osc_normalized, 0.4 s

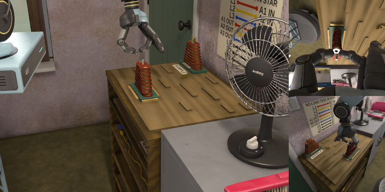R 510 419 173, 10 -23 -97, 97 23 4, 12, tips 0 -20 159, 30 107 171, 0 16 161, -30 95 176. Camera 443 -1026 642, 6 90 -42, 100 -7 -1

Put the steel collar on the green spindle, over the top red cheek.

[0.096, -0.296, 0.032, 0.000, 0.000, 0.000, 1.00, 0.000, 0.000, 0.000, 0.000, 0.000, 0.000, 0.000, 0.000, 0.000, 0.000, 0.000, 0.000]
